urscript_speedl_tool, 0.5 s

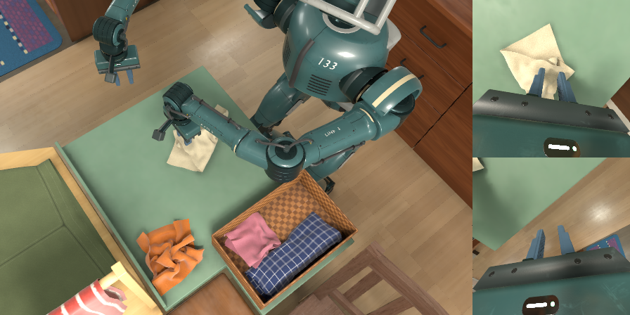R -275 1111 752, 0 100 0, -98 0 -21, 27. L -99 1165 600, 0 100 1, -61 0 79, 26. Base. Camera 1212, 4 91 42, 100 -4 0

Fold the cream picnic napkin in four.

speedl(in_tool([0.000, 0.000, 0.000, 0.00, 0.00, 0.00]), a=5) # right
rq_move(193) # right
speedl(in_tool([-0.002, 0.000, 0.045, 0.00, 0.00, 0.00]), a=5) # left
rq_move(195) # left
set_base([0.000, 0.000, 0.000])
